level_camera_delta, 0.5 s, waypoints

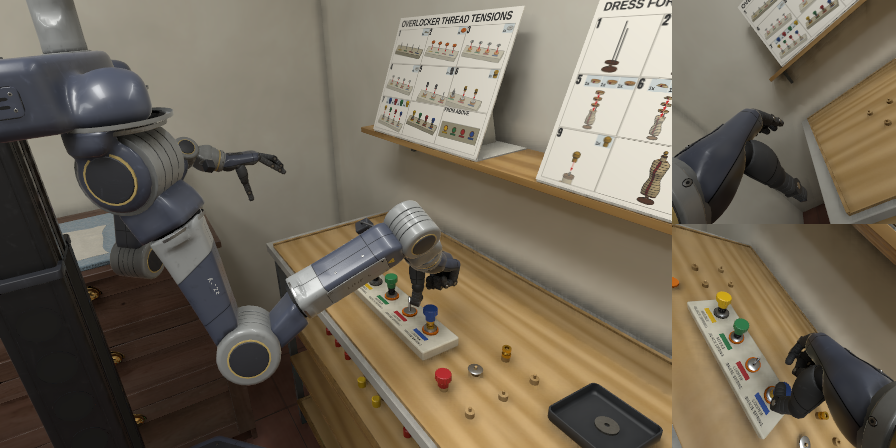R 133 491 722, -5 100 7, 56 -3 83, 18, tips 17 24 107, 17 70 108, 7 44 74, -10 40 66, -21 39 60. L -231 388 1187, 45 87 21, -78 50 -37, 96, tips 15 12 123, 21 -106 124, 4 -106 125, -13 -107 122, -28 -104 102. Base. Camera 589, -3 41 91, 100 8 0

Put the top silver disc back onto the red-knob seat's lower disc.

R547520415500500500500t500500500i500500500m500500500r500500499l500500500 L500500500
